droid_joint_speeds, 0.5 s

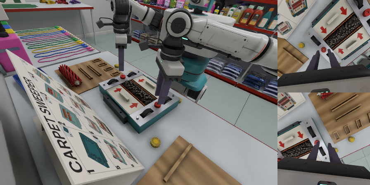R joints 125 42 -114 109 -65 83 104, 414 -182 101, -1 0 -100, -69 -72 0, 36. L joints 101 25 -86 90 -80 99 -157, 472 90 103, 0 0 -100, -68 -73 0, 36. Torso joints 231. Base. Camera 821 239 428, -62 -45 -65, -64 77 8

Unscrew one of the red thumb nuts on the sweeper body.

[0.02, -0.23, -0.08, -0.18, 0.08, -0.10, 1.01, 0.72, 0.00, 0.00, 0.00, 0.00, 0.00, 0.00, 0.00, 0.72, 0.001, 0.000, 0.000, 0.000]
